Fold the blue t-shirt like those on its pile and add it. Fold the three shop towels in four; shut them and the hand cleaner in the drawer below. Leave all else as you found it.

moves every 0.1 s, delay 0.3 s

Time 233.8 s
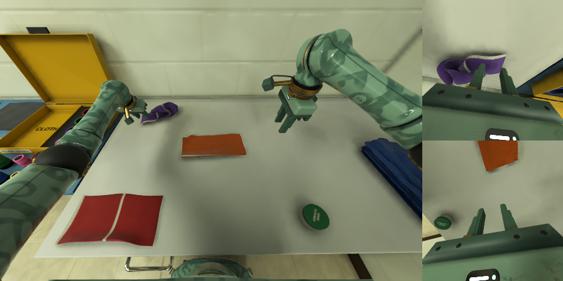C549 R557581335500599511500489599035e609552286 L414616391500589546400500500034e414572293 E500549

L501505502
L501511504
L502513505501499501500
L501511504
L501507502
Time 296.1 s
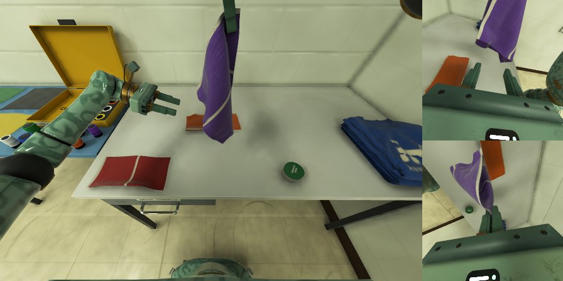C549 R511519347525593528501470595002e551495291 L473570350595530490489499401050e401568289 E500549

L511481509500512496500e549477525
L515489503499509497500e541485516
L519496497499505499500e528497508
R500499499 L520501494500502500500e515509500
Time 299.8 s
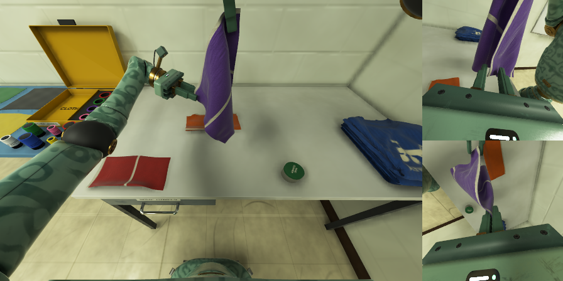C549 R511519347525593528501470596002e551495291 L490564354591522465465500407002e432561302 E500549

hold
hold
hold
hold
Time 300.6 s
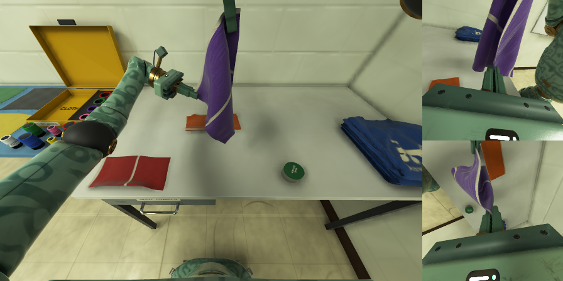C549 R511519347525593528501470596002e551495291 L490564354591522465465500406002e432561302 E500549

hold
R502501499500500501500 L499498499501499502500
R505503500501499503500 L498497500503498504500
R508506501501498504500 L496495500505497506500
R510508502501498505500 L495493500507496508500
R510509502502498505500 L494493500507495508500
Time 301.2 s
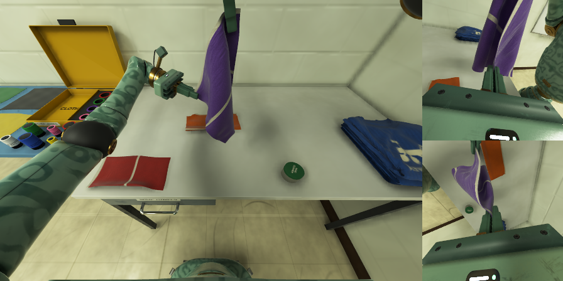C549 R512519347524593529501470595002e553495291 L490564354591524466465500406002e430562301 E500549

R510508502502498505500 L494494500507495508500
R510508502502498505500 L494494500507495508500
R510508502501498505500 L494493501507495509500
R511508502501498505500 L493493501507495509500
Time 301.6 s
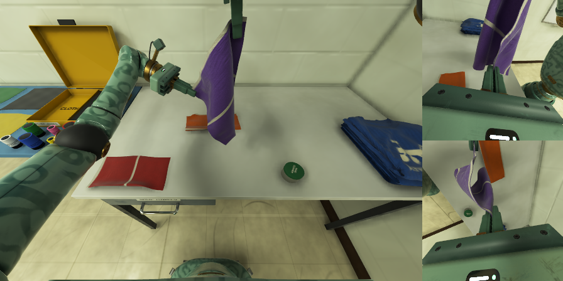C549 R516522348517593532501468595002e563499294 L488562355590537475471506404002e425563300 E500549

R511508502502498506500 L493493501507496509500
R510508502502498506500 L494493500507496508500
R511508502502498505500 L494493501507495508500
R510508502502498505500 L493493501507495509500
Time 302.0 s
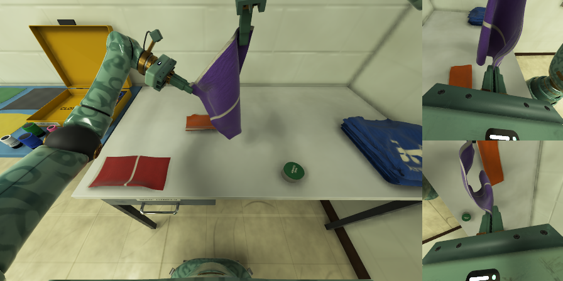C549 R520526349509594534501466594002e573504296 L485559355586550486477512403002e421562299 E500549

R510508502502498505500 L492493501507495509500
R510508502502498505500 L493492500507495509500
R510508502502499505500 L494493500507495509500
R507509503502499504500 L495494501506495509500
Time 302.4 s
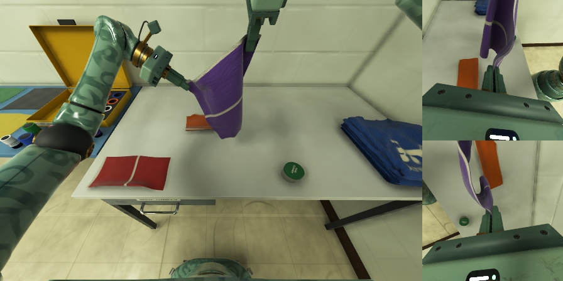C549 R525530351501593537501463593002e581510296 L482556356579561497481519404002e418560299 E500549

R504510503502498503500 L496495501505494509500
R502511503502498503500 L496495502505494509500
R502510503502498504500 L496496501506494509500
R502510503502499504500 L496495501506494509500
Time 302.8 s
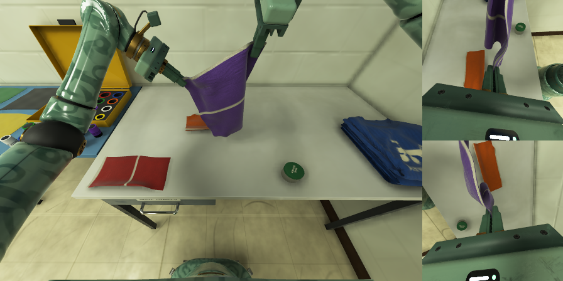C548 R528533352494592539501461592002e587516297 L480554356570570508486526404002e415558299 E500549

R502511503502498503500 L496495501505494509500
R502511503502498503500 L496495501505494509500
R502510503502498503500 L496495501505493509500
R503510503502499503500 L496495501506493509500
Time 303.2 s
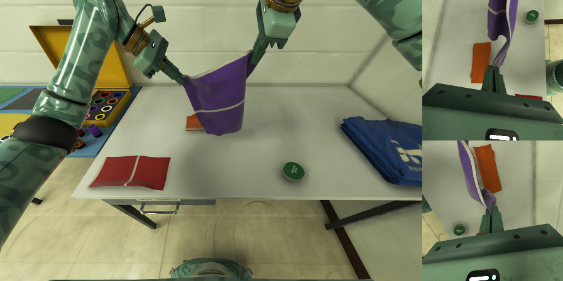C549 R529538353488590542501458591002e590522297 L478552357560578520491532406002e413555299 E500549

R502510503502499503500 L496495501505494509500
R502510503502498504500e506518500 L496495501505494509500
R502511503502498504500 L496495501505494509500
R502511503502499503500 L496494500506494509500
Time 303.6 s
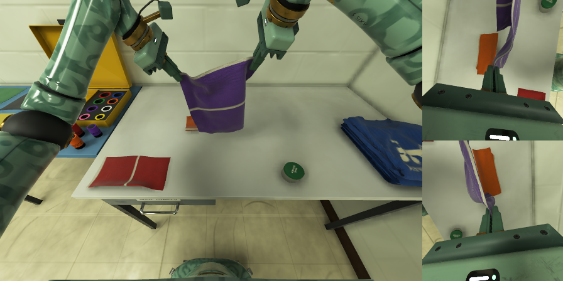C548 R530543355484588544501456590002e593527297 L477551358547583532495538408002e413551300 E500549

R502510503502499503500 L496494500506494508500
R501508502502499503500 L496495500504495507500
R501506502502499502500 L498497500503496505500
R501503501501499501500 L499497500502498503500
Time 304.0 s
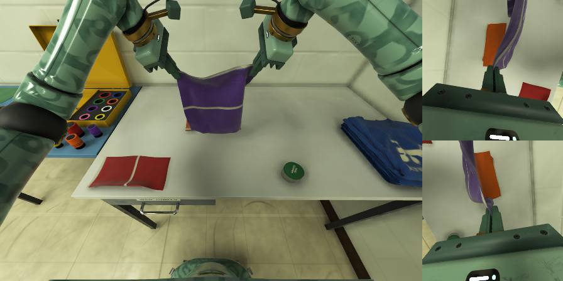C549 R531547357479586546501453589002e596534296 L475549358533585542497545411002e412547300 E500549

hold
hold
hold
hold
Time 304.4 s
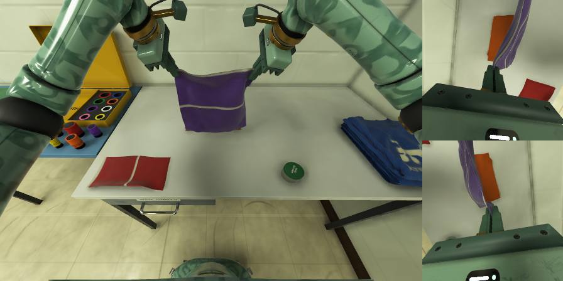C549 R531550358476585547501452588002e597537296 L474548359525585546499548412002e413545300 E500549

hold
hold
hold
hold
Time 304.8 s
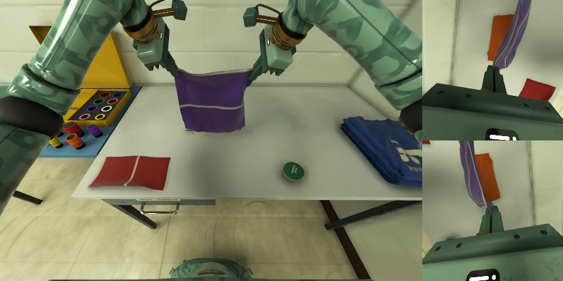C549 R531550358476585547501452588002e597537296 L474548359525585546499548412002e413545300 E500549

hold
hold
hold
hold
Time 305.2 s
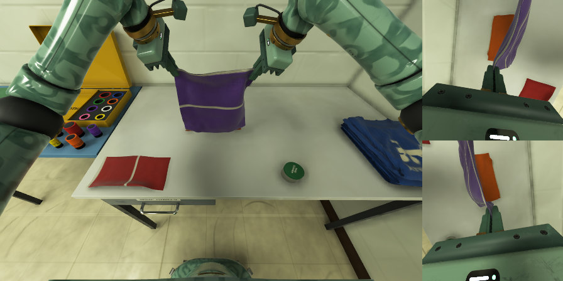C549 R531550358476585547501452588002e597537296 L474548359525585546499548412002e413545300 E500549

R500503501500501499500 L499504501
R500507502500502497500 L499508502
R501512504500503495500 L498513504
R501515506500503494500 L498516505e502515499
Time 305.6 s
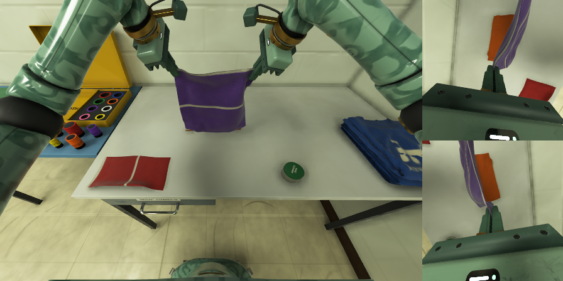C548 R531550358476585547501452588002e597537296 L474548359525585546499548412002e413545300 E500549

R501518506500502495500 L499519505e503518499
R501519505500502497500 L500519505
R501520505 L500519505
R500518503 L500518503
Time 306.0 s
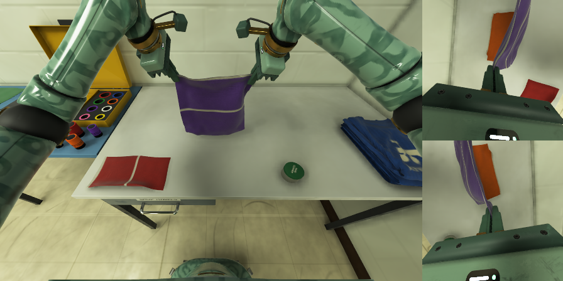C549 R532556360484587547501452588002e595538297 L473555361525585546499548412002e413551300 E500549

R499515496 L500515496
R500511489 L499512489
R500509483 L500510483
R500509481 L500508481
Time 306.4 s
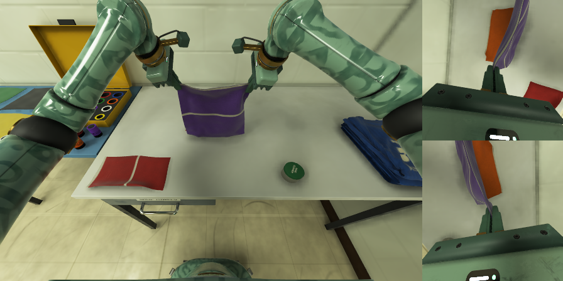C549 R532564361486587547502453588002e595542297 L473562362525585546499548412002e413556298 E500549

R500509481 L500508481499500500500
R500509482 L500509481
R500510482499500500500 L500511482499500500500
R500512482498500500500 L500512483498500500500
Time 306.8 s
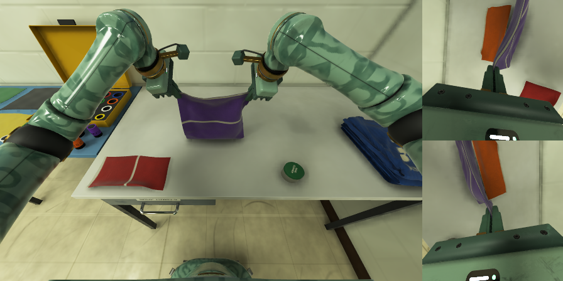C549 R532568354486587548502452588002e599544295 L473566355525585546499548412002e409559296 E500549

R500513483498499500500 L500513483498500500500
R500513483498499500500 L500512483498500500500e495509494
R500513483498500500500 L499513483498500500500
R499512483498500500500 L500512484498500500500
